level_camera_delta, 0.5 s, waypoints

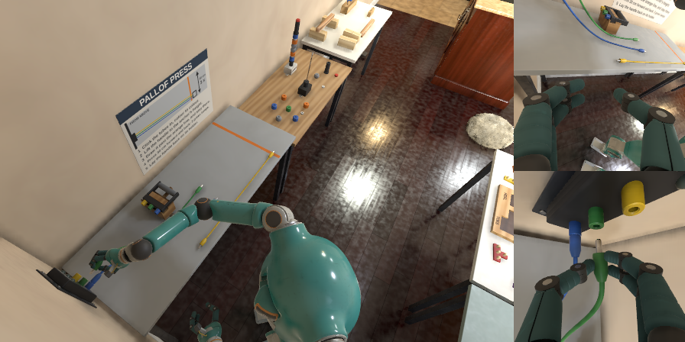R -554 1148 356, -82 56 -8, -55 -76 34, 12, tips 0 -14 144, 12 14 146, -12 17 147. L -156 1241 216, -39 52 76, 75 -30 59, 40, tips 0 29 145, 12 -28 146, -12 -28 146. Base. Camera 1405, 4 81 58, 100 -4 0

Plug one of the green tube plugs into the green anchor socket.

R499501497500500501488t500519491i500483493m500480492 L500501500500500500501t500500500i500500500m500500500 B500500500
